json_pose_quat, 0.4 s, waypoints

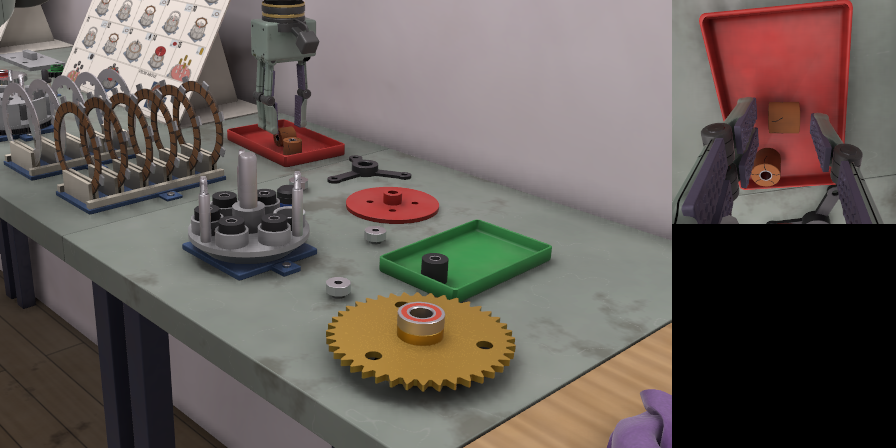R 855 -69 49, 0 0 -100, 92 -39 0, 43. Base. Camera -193 -908 417, 76 53 -38, 58 -81 1
{"arm": {"position": [0.855, -0.069, 0.049], "rotation": [0.001, 0.834, 0.551, -0.001], "gripper": 0.043}, "base": [0.000, 0.000, 0.000]}

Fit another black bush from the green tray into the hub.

{"arm": {"position": [0.779, -0.186, 0.081], "rotation": [0.001, 0.909, 0.418, 0.003]}}
